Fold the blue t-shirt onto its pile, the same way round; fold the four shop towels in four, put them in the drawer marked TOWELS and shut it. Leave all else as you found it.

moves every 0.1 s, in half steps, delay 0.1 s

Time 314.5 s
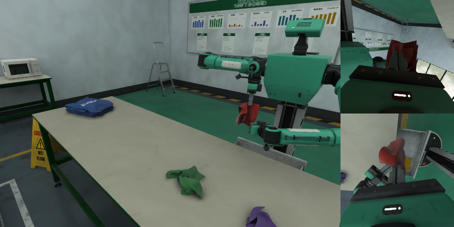C522 R620597519500600500546500589003e564543593 L625625510497518598400500497003e718608449

hold
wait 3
R499502499500492500500 L500498489497496500500
R494506497500484500500 L498498474494492500500
R490510493499478501500 L492496460490486498500
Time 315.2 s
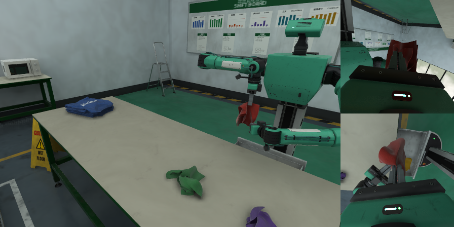C522 R620597519500600500542500591003e564544593 L624625508495520598400500495003e719607448

R486514491499472501500 L488496450489480497500
R483518488500468500500 L490494449486478497500
R482518490500468500500 L491496453486480497500e522472476
R480518488500468500500 L491498459484480498500
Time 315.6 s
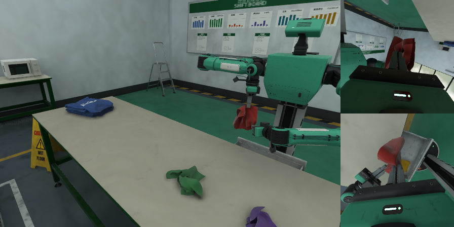C522 R616601517500600500522500597003e564547594 L622625498483528594402501482003e724602443

R480518488500468500500 L494498464486480497500
R480520488500468500500 L499496470486478497500
R479520490500468500500e502506496 L502498476486478497500
R478520488500468500500e500508497 L503498483483478494500
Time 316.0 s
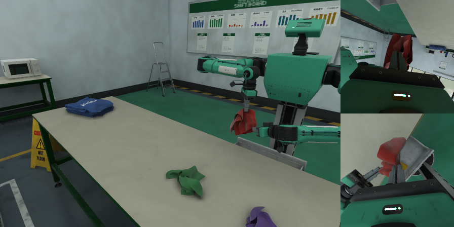C522 R611606513500600500496501600003e564550594 L621624490468540586406500465003e730598439

R476520490501468501500 L505500487482480493500
R473524490501468501500 L506500492482480490500
R472526488500468500500 L507500493482480490500
R472526485499468501500 L507498493482478490500
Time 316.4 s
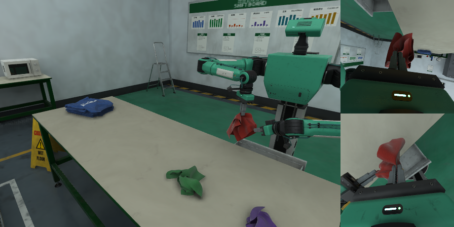C522 R605612510501600500473501596003e563553593 L621624488459552575412501452004e735591435

R472526485500466503500 L507500493480478488500
R475528485501466501500 L506500494480480488500
R475530482500468500500 L504502493482480490500
R476534478500470500500 L504506493485482490500
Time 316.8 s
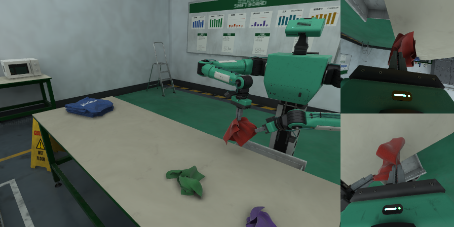C522 R600618506501600499451501587003e564557592 L622625487453565560421500439004e737583432

R475536474500472503500 L504510493487484490500
R477540473500472503500 L504516493489484491500e494476494
R479542473500474503500e508514473 L504522493492486491500e493480496
R485542478500478503500 L506524492493488493500
